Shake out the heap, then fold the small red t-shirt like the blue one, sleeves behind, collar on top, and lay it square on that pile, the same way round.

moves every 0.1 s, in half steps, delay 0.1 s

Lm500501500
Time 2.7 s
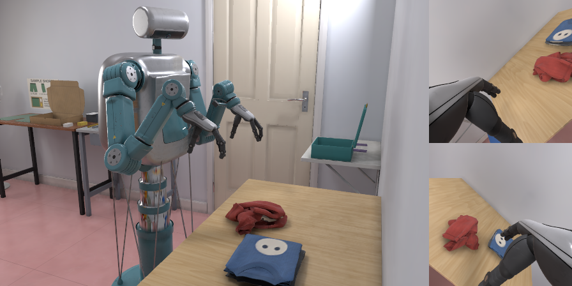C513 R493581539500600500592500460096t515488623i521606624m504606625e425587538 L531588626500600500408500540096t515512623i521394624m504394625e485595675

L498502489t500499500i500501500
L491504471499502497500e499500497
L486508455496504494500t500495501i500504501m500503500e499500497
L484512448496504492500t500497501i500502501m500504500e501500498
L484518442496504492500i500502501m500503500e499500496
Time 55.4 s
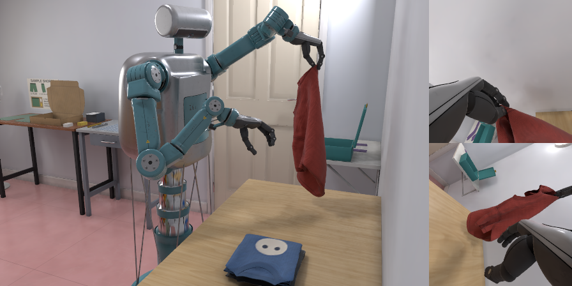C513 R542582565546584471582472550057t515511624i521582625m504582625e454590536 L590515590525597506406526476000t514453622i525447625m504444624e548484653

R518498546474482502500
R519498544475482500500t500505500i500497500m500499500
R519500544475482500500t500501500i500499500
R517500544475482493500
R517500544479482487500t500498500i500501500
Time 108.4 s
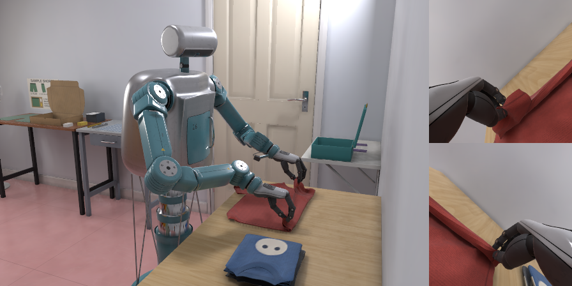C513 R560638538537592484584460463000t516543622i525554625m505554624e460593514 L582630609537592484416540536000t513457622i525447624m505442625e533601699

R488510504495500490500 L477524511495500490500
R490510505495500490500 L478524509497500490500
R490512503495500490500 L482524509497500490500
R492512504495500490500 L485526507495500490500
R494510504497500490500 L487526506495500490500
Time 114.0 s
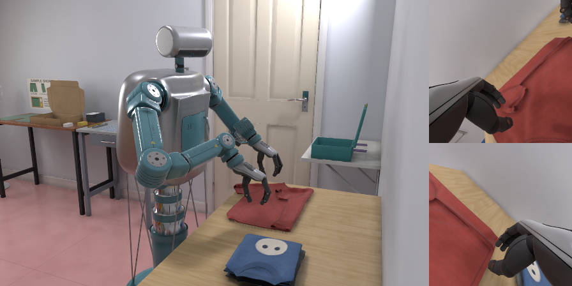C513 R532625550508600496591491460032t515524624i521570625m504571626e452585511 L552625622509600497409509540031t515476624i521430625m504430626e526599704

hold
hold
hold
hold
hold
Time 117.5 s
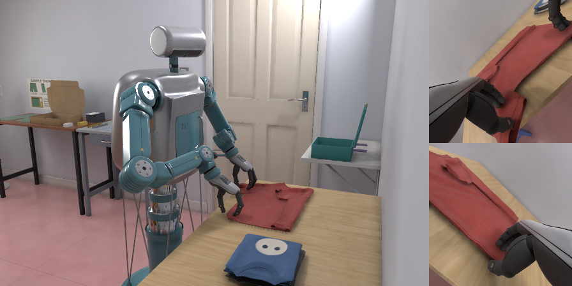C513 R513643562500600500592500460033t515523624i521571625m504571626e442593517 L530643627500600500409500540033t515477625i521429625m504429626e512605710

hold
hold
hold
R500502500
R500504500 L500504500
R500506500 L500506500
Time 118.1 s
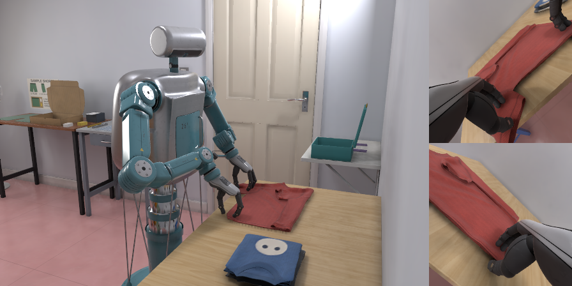C513 R513644562500600500592500460033t515523624i521571625m504570626e441593517 L530644627499600500408499540033t515477625i521429625m504429626e512605710

R500506500m500501500 L500506500
R498506499 L500506500
R498506499 L500506500t500501500m500499500
Rt500502500i500499500m500499500 Lt500496500i500502500m500501500
R500506500t500508499i500494499m500497500 L500506500500500500500t500490498i500506499m500503499
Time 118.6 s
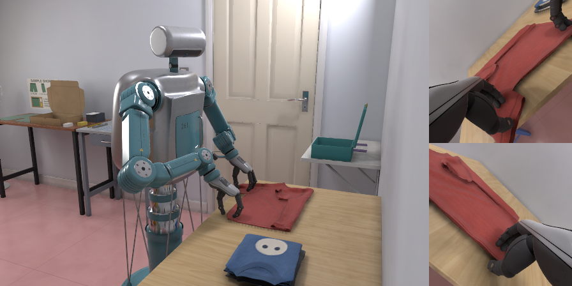C513 R513644562501600500592499460032t515523624i521571625m504570625e441593517 L530644627500600500408500540033t515477624i521429625m504429625e511605710

Rt500503500i500498500m500500501 Lt501483496i499510498m500506499
Rt500509498i500494499m500497500 L500504500t501482495i499511497m500506498
Rt500498501i500501501m500501501 Lt502480493i499513496m500508498
Rt500507499i500495499m500498500 L499504502t501488497i500509498
R497506501t501515496i499489497m500495499 Lt500497500i500503500m500503500
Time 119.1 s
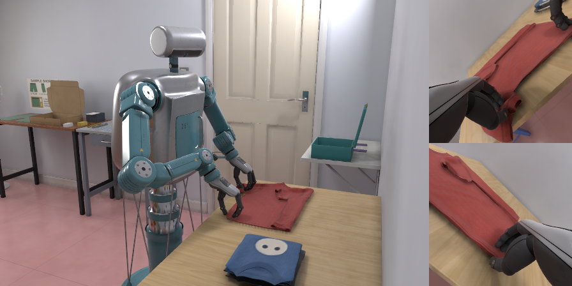C513 R513644562501600500592499460023t515529624i521566625m504568624e441593517 L530645627500600500408500540001t516456619i520442622m504439623e511605710

Rt502520493i499487496m500493498 L500504500t500502502i500501501
Rt501511496i500493498m500495499 Lt500504502i500500501m500500502
Rt500500501i500500501m500499501 L500506500t499505502i500499501
R500504500t499495502i500502501 Lt499505502i501498501
R500506500t499494503i500503502m500501502 Lt499504502
L497504501t500504501i501497501
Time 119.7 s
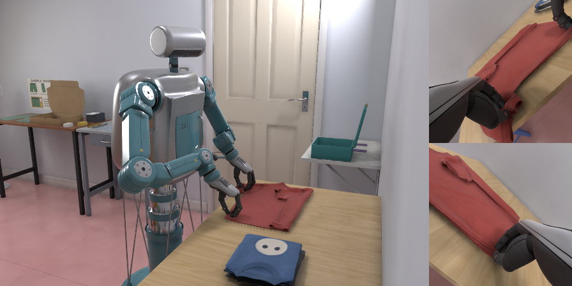C513 R513645562500600500592500460005t516540621i521558623m504562623e441593517 L530645627500600499408500540005t516461622i521443623m504440624e511605710

Rt500495502 Lt500504501
Rt500497501i500503501 L500506500i500497501m500499501
R498506499t500496501i500504501 L500506500t500505501i500496501m500498501
Rt500495501i501505501m500502502 Lt500506501i500495501m500496501
Rt500495501i501505502m500503502 Lt500507501
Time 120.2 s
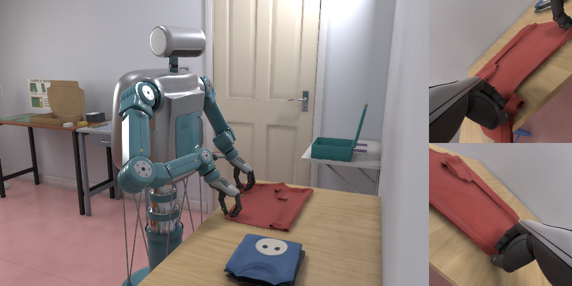C513 R513645562501600500592499460012t515534624i521559624m504562624e441593517 L530645627500600499408500540009t516464623i521441624m504440624e511605710

R500506500t500501500i500503501 Lt500503501i500498501m500499501
Rt500502500 L500504500t500498500
R500506500t500506499i500499500m500500501 Lt501490498i500504499m500502500
Rt500509498i500497499m500499500 Lt501484495i500508497m500505498
Rt501516495i500492497m500496499 Lt502477491i499514495m500508497
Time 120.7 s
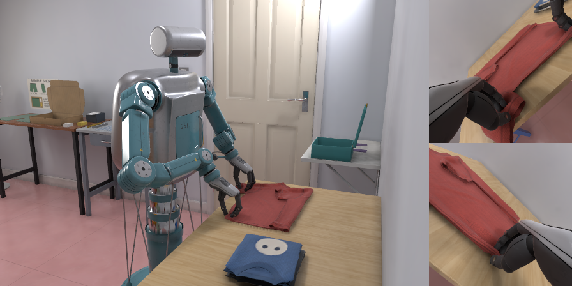C513 R513645562501600500592499460011t515535624i521560625m504562624e441593517 L530645627500600500408500540007t516462623i521441624m504439624e511605710

Rt502522491i499487495m500494498 Lt502481491i499512495m500507497
L499504502t502483493
Rt502514494i500491497 Lt502485493i500511496m500503499
Rt502512495m500498500 Lt502487495i500510497m500502500
Rt501510496i500493498 L500506500t502491497i500508498m500501501
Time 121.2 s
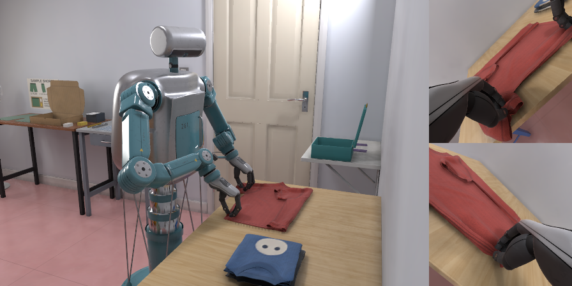C513 R513645562500600500592500460000t516543622i521556624m504557623e441593517 L530645627500600499408500540000t516457622i521443624m504445623e511605710

R498506499t501508497i499494498 Lt501493498i499506499
Rt500505498i499496499m500500501 Lt501496499i499504499m500500501
Rt500503499i500497500m500501501 Lt500498500i499503500m500499501
Rt500501500i500499500 L499506502t500500501i500501500
Rt501508497i500495498m500499500 Lt501496499i500504499m501500500
Rt502516494i499490496m500496499 L499506502t501493498i500505499m500501500
Rt503521490i499486494m500495498 Lt502486494i499510496m500504498
Rt503522490i499485494m500494498 Lt503477489i499516493m500507497
Rt503522489 Li499517493m500507497
Ri500484493 L499504502t503477488
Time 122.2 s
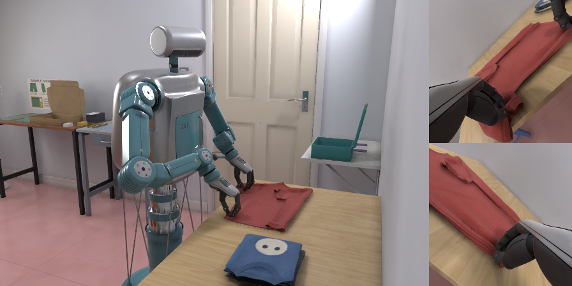C513 R513645562501600500592499460000t515544622i520556624m504555623e441593517 L530645627500600499408500540000t515457623i522445624m504447623e511605710

Rt503522489i500483493m501495498
L500506500t503476488m501506497
hold
R500506500t504522489m500495498
hold
hold
Rm500495498
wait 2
Rt504523489
hold
R498504499 L500502500
R501502498499500502500i499483493 L501496498502502501500
R501498498501502504500m500494498 L503488497504502501500
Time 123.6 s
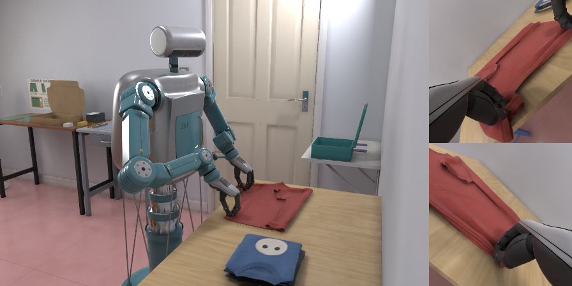C513 R513645562500600500592500460000t514544622i520555624m504554623e441593517 L530644627500600500408500540000t515457623i523445625m504447623e511605710

R503496497 L506480496501502503500i497517492
R503494497501500504500 L510476495501500503500
R505492498t505524488 L513476494501500503500
R505488498501500503500i501482492 L513474492502500505500
R508488496502500505500 L515474493
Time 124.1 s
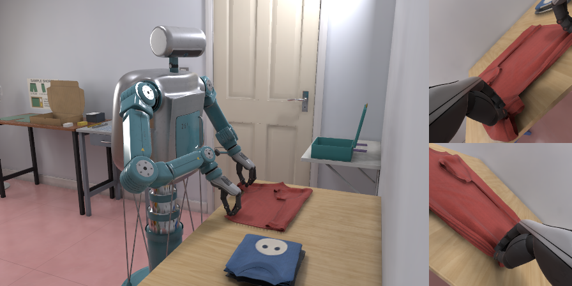C513 R514643562497600501591503460000t513544622i518555625m503553623e443593517 L532639626497600502409496541000t513456622i517445624m504447623e515605707

R508488494502500505500 L518474491502500505500
R508490496502500505500 L521474488502500505500
R508490496502500505500 L524474487502500505500
R510490495502500505500 L525476488502500505500
R513490494502500505500 L528478486502500505500
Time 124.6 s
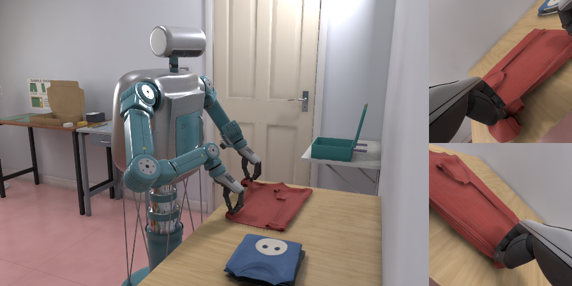C513 R516640561492600503591508460000t512544622i517556625m503553623e446592516 L538632623492600504409492541000t513456622i517445624m504447623e520604701

R513492494504500508500 L530480485502500505500
R513492494504500508500 L531480483502500507500
R513492492502500507500 L536482483504498508500
R513494492502500507500 L536486483504500508500e529486472
R515494493504500508500 L536490481504500508500e527484476
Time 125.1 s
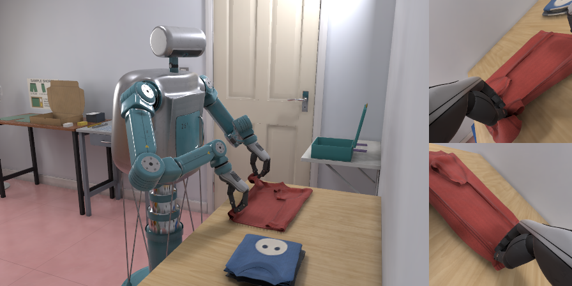C513 R519638559486599505590515460000t512544622i517556625m503553623e450590516 L546627619486599507410485540000t513456622i517445624m504447623e526601694

R515496493504500508500 L536492481502500507500
R515498494504500508500 L536496481502500507500
R515500493504500508500 L538500481504500508500
R515500493504500508500 L538502481504500508500
R513502492504500508500 L536506483504500508500
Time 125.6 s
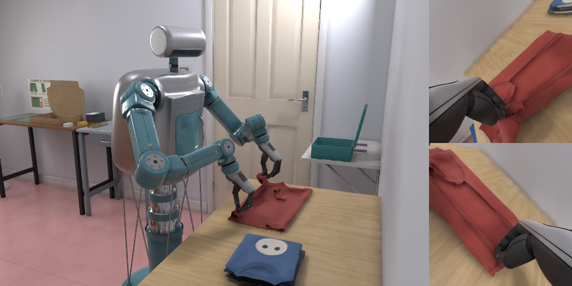C513 R523637557479597509589523461000t512544622i517556625m503553623e454589516 L555626614479597509411477539000t513456622i517445624m504447623e531598687

R513502494504500508500 L533510484504500508500
R513504494504500508500 L530512485504500506500
R513506494504500508500 L529514484502500507500
R510506495504500508500 L526516486502500507500
R510506495504500508500 L525518488504498508500
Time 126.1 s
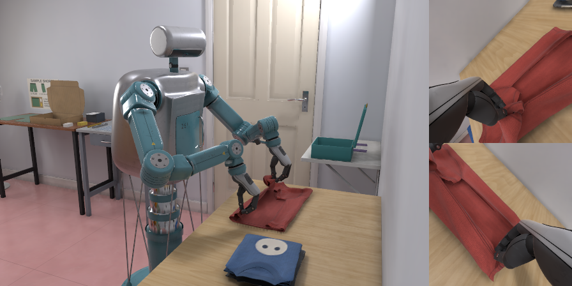C513 R526638556472595512587531462000t512544622i517556625m503554623e457588517 L563629610472595512413470539000t513456622i517445624m504447623e534596681

R508506494504500508500 L523520489504500508500
R508508494504500508500 L520520490502500505500
R508508496502500507500 L517522493502500505500
R505508498502500507500 L515522493502500507500
R505508498502500507500 L513522494504500508500
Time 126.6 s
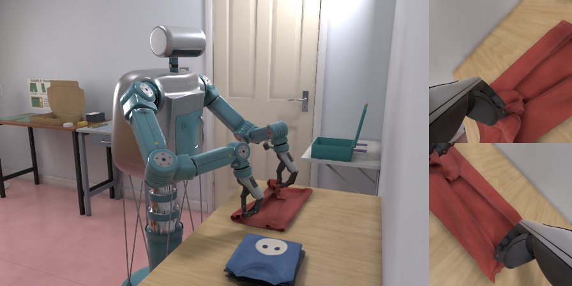C513 R527640555466593515585537462000t512544622i517556625m503554623e460588519 L568635608466593515415463538000t513456622i517445624m504447624e535594676

R505510498502500505500 L510520495502500505500
R503508499502500505500 L508520496502500505500
R503508499502500505500 L507520498502500505500
R503506499502500505500 L505514498
hold
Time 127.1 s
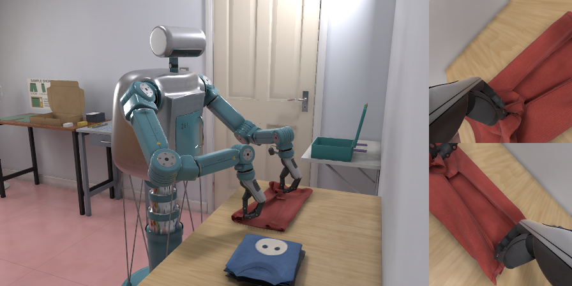C513 R528642555461591517583543463000t512544622i517556625m503554623e462588520 L570640607462591517417458537000t513456622i517445624m504447624e536593673

L501502498500500500500
hold
L500500500
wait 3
R503500499 L502500501
R505500498
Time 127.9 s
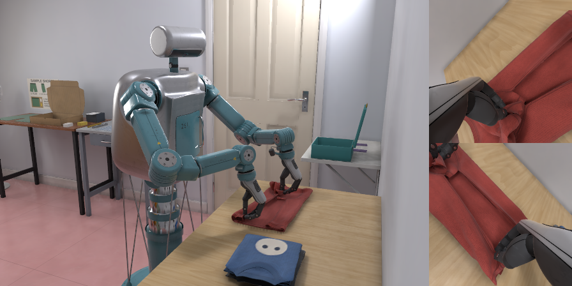C513 R528642555461590517583543463000t512544622i517556625m503554623e462588520 L570640607462591517417458537000t513456622i517445624m504447624e536593672

R508498496 L504498499
R510498495 L506498500
R510498495 L507498498
R510498495
R511498493501500498500 L504498499
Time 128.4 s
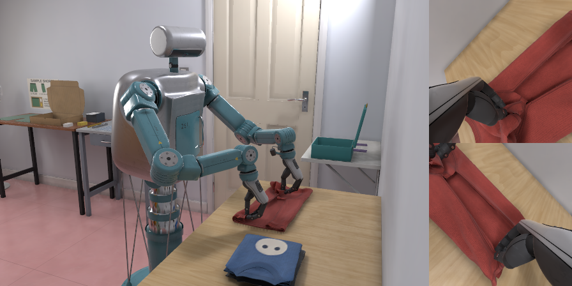C513 R530642554461590517583543463000t512544622i517556625m503554623e464588520 L571640607462591517417458537000t513456622i517445624m504447624e536593672

R511498493 L506498500501498503500
R510500495 L506498500
R510500497 L504498499
R508498496 L504498499
R508498496 L504498499
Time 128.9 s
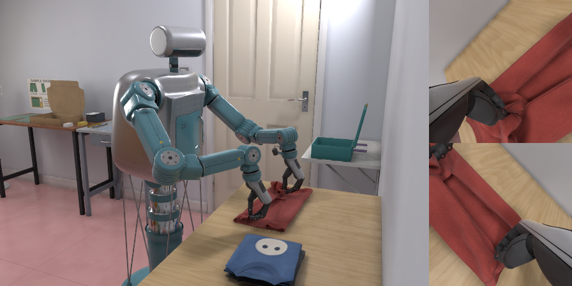C513 R533641552461591517583542464000t512544622i517556625m503554623e465587521 L572639607460590517417457536000t513456622i517445624m504447624e537592671

hold
hold
hold
hold
R500498500499500497500t506524489 L500500500498500495500
R500498500496500492500t505517493i503486494m501497499e494496492 L502498501496500492500t505484493i502513495m501504498
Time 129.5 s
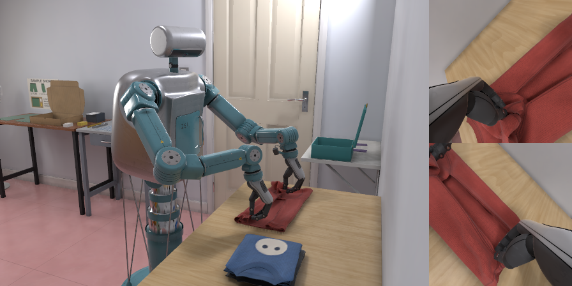C513 R534641552462591517583542464000t512544622i517556625m503554623e466587521 L573639606461590517417457536000t513456622i517445624m504447624e537592671

R500498500496500492500t503502499i503495498m501501501 L502496501496500492500t503498499i503504498m500498500
R500496500496500492500t502492501i503501500m501504501 L503498499496500492500t502508502i503498501m500495502
R503496499496500492500t501488502i501505501m500507502 L503498497496500492500t501511502i502494501m500492502
R503498499496500492500i501505501m500505501 L503498497496500492500t501511502i501495501m500494501
R504498499496500492500t501491501i501507500m500506500 L503496497496500492500t500508501i501494500m500494500
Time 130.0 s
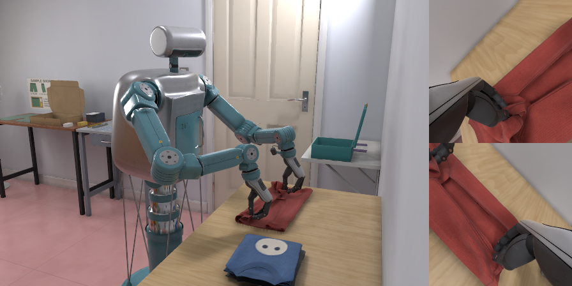C513 R535640552468594514586535462008t515536624i521558625m504559625e464587519 L574638606468594514414465537008t515464624i521441625m504441625e536593674

R504498499496500492500t500497500i500502500m500502500 L504498499497500490500t500503500i500498500m500499500
R505498498496500492500t500496500i500504500m500504500 L504498499497500490500t500504500i500496500m500496500
R503500497496500492500t500498500 L505500498496500492500t500502500i500498500m500498500
R505500498497500490500t500496500i500504500m500504500 L506500496496500492500t500504500i500496500m500496500
R505500498497500490500t500498500i500502500m500502500 L506500496494500492500t500502500i500498500m500498500
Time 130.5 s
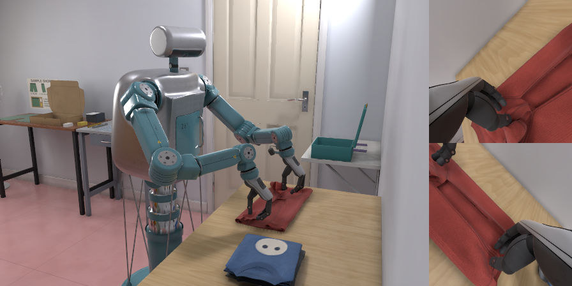C513 R536640551475596511588528461020t515529624i521564625m504564625e462587519 L575638605475596511412472538020t515471624i521436625m504436625e535594675

R508498496495498490500t500498500i500503500m500503500 L507498498495500490500t500503500i500497500m500497500
R508500496495498490500t500498500 L507500498495500490500
R510500497495500490500i500502500 L508500496495500490500t500502500i500498500m500498500
R510500495495500490500t500498500m500501500 L510500495495500490500
R512500496497500490500i500501500 L512500496497500490500
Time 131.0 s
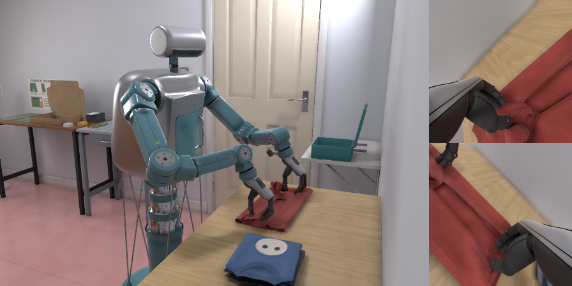C513 R538640550484598507590518461027t515526624i521568625m504568625e461588518 L578638604484598507410482539027t515474624i521432625m504432625e534596677

R513500494496500492500 L512500496497500490500
R515500493498500495500 L515500494
R518498491499500496500 L517498493498500495500
R520498492499500496500 L520498490
R520498492498500495500 L518498491499500497500
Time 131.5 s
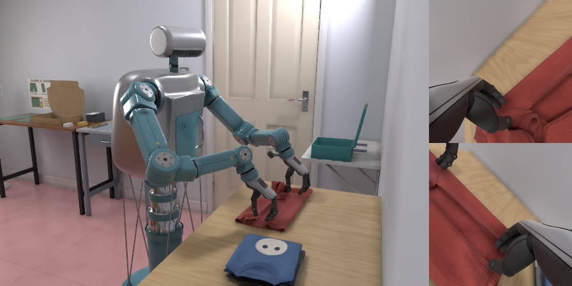C513 R543640548489599505591512461028t515525624i521568625m504568625e461588519 L582638603490599504409489540027t515474624i521432625m504432625e535595677

R517498493 L515498494499500497500
R512496496499500497500 L512496496498500495500
R505494498499498496500 L507494498498500495500
R501490498498494495500 L504490501498500495500
R498484499498492495500 L501484504
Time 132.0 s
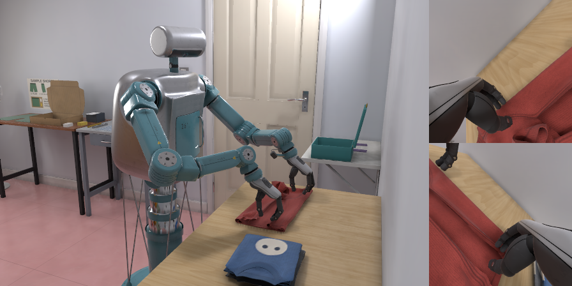C513 R546639547493600503592508462028t515525624i521568625m504568625e462588519 L585637601493600503409492540027t515474624i521432625m504432625e535595676

R500474500498490495500 L500478506499500496500e508494513
R499466502499490496500 L499470508498500495500
R500460500499490496500 L501464511498500495500
R500452500498490495500 L498460512498500495500
R498446499498490495500e500474481 L498454512
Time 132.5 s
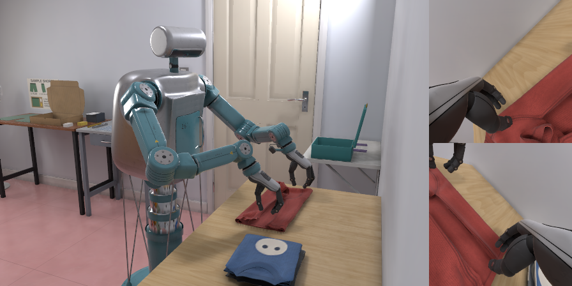C513 R546631547497600501595503470028t515525624i521568625m504568625e461585516 L585629603497600501408497540027t515474624i521432625m504432625e537593680

R498444499499490496500 L495450513499500497500
R500446500499490497500 L495452515499500496500
R500464500499494497500 L496470511
hold
hold
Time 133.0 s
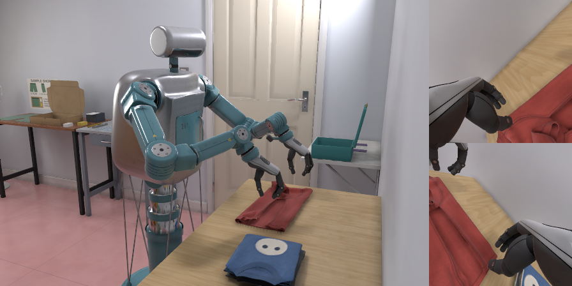C513 R546619547501600500597499477028t515525624i521568625m504568625e461580512 L584619607500600500408500540027t515474624i521432625m504432625e538592683

R500500500
hold
L496500501500504500500t500501500i500499500m500499500
L490500503498510499500
L485500506498514499500t500502500i500498500m500498500
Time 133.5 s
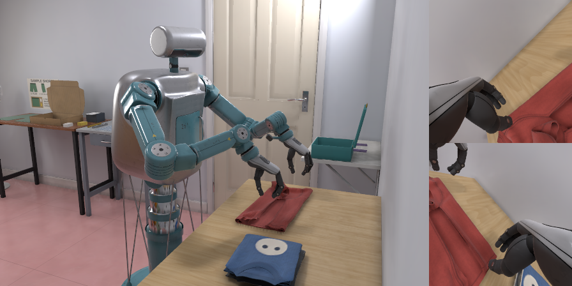C513 R546619547501600500597499477028t515525624i521568625m504568625e461580512 L583619607501600500410501543029t515475624i521431625m504431625e538592684

L482500509500516500500
L478502507502520501500t500503500i500497500m500498500
L478502509500522500500m500498500
L476502509499524502500t501503500i500497500m500497500
L473504510499526502500
